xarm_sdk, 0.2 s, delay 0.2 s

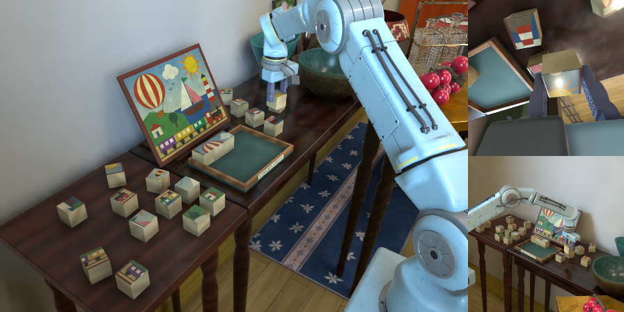R 600 -380 96, 0 1 -100, -25 -97 -1, 38. Base. Camera 104 513 595, 47 -68 -57, -82 -58 1
arm.set_servo_cartesian([599.7, -380.0, 96.2, -179.7, 0.1, -14.3])
arm.set_gripper_position(452)
base.move(0.0, 0.0, 0.0)

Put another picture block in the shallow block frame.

arm.set_servo_cartesian([604.6, -312.0, 96.5, -179.7, -0.1, 36.9])
arm.set_gripper_position(345)
base.move(-0.2, 0.0, 0.0)
